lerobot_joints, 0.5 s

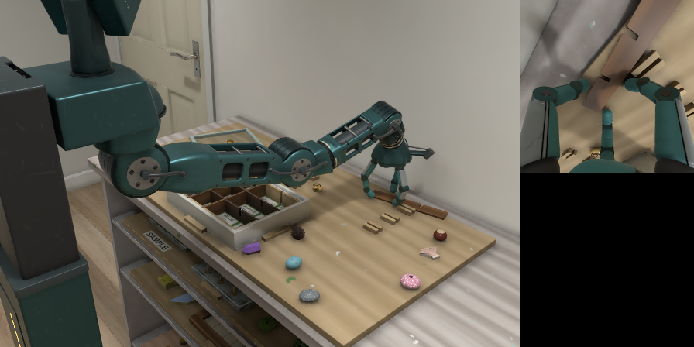R joints 8 70 38 15 -71 157, 735 -66 37, 0 0 -100, -97 -25 0, 61, tips 0 -39 153, 34 20 152, -34 20 152. Torso joints 507. Base. Camera -258 -804 694, 55 71 -45, 79 -62 -1
{"j1.pos": 8.2, "j2.pos": 70.3, "j3.pos": 38.1, "j4.pos": 15.1, "j5.pos": -71.2, "j6.pos": 157.5, "grip.pos": 42, "thumb_x.pos": 0.0, "thumb_y.pos": -38.8, "thumb_z.pos": 152.7, "index_x.pos": 33.9, "index_y.pos": 19.6, "index_z.pos": 152.1, "middle_x.pos": -33.8, "middle_y.pos": 19.5, "middle_z.pos": 152.5, "t1.pos": 506.7, "forward.pos": 0.0, "left.pos": 0.0, "turn_left.pos": 0.0}

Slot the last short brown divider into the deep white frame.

{"j1.pos": 8.2, "j2.pos": 70.1, "j3.pos": 37.4, "j4.pos": 15.2, "j5.pos": -70.4, "j6.pos": 157.2, "grip.pos": 38, "thumb_x.pos": 0.0, "thumb_y.pos": -33.8, "thumb_z.pos": 152.7, "index_x.pos": 29.9, "index_y.pos": 17.6, "index_z.pos": 152.1, "middle_x.pos": -29.8, "middle_y.pos": 17.5, "middle_z.pos": 152.4, "t1.pos": 506.7, "forward.pos": 0.0, "left.pos": 0.0, "turn_left.pos": 0.0}
